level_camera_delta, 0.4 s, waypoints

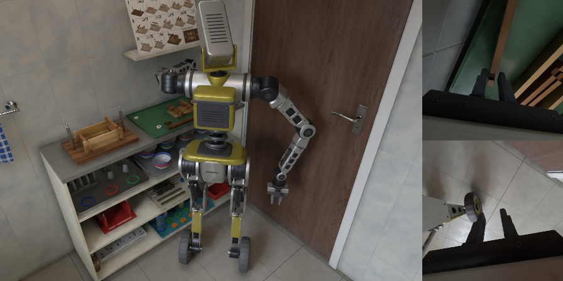R 364 1277 1310, 0 100 0, 99 0 -16, 30. L -131 889 1902, 0 100 0, 86 0 -51, 22. Base. Camera 1743, 0 55 84, 100 0 0

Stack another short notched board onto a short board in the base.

L500496500500500500478 B500500500
